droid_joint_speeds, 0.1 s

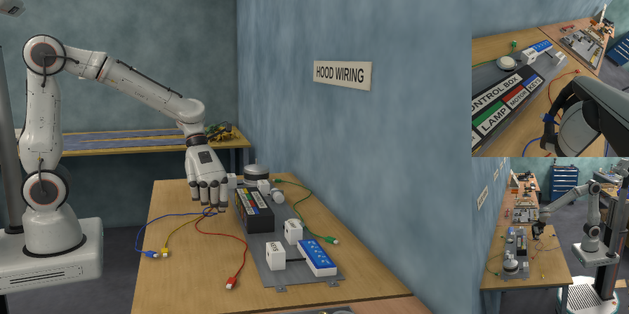R joints 1 0 121 -54 68 89, 522 -99 48, 8 14 -99, 5 -99 -13, 3, tips 24 49 154, 26 82 157, 9 64 89, -14 61 80, -31 60 72. Torso joints 411. Base. Camera 251 -1172 483, 29 93 -24, 95 -30 -2

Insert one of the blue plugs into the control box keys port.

[0.03, 0.33, -0.13, -0.42, 0.21, 0.72, 1.00, 0.000, 0.000, 0.000, 0.000, 0.000, 0.000, 0.000, 0.000, 0.000, 0.000, 0.000, 0.000, 0.000, 0.000, 0.000, 0.000, 0.000, 0.000, 0.00]
